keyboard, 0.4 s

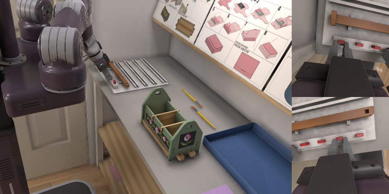R -143 689 1266, 41 89 19, 42 0 -91, 17. L -205 688 1403, 34 93 16, 42 0 -91, 17. Base. Camera 734, 4 53 85, 100 -7 0

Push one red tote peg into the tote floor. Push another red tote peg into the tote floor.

R> r21 x17 L> r21 x17
